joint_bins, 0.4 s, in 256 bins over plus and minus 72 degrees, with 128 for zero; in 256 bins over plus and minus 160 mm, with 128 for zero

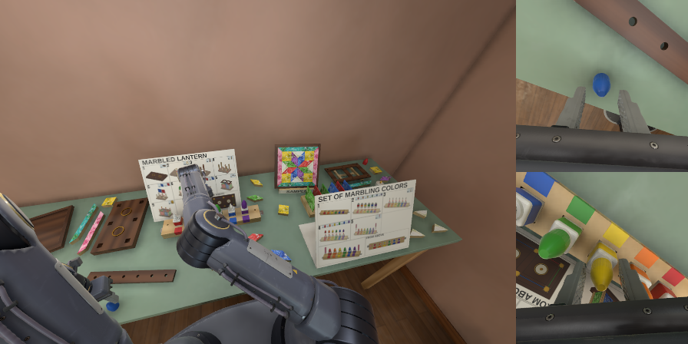R joints -57 84 -62 53 47 76 154, 541 124 90, 0 -1 -100, -64 77 -1, 40. L joints -5 27 -60 122 22 29 -49, 275 431 55, 0 -1 -100, 31 -95 1, 40. Torso joints 574. Base. Camera 54 -15 734, 72 -16 -67, -21 -98 0

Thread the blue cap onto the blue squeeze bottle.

128 128 128 128 128 128 128 93 146 136 145 128 138 117 119 92 128 128 128 128
